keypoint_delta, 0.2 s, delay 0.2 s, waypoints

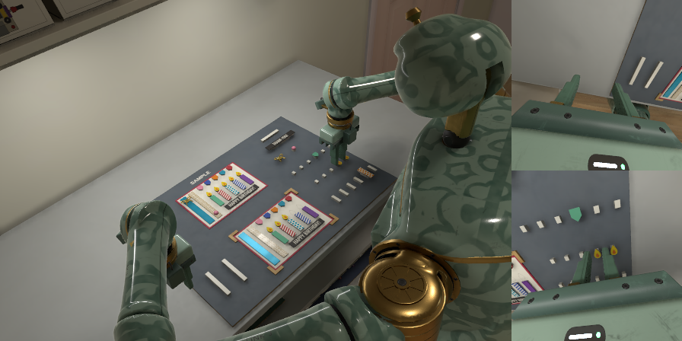R 158 857 971, 0 100 0, 72 0 69, 21. L -228 784 512, 0 100 0, 72 0 69, 60. Base. Camera 893, -6 67 74, 100 8 0

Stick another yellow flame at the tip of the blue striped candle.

R500506500500500500500500500 L500500500501501500501501499 B500500500
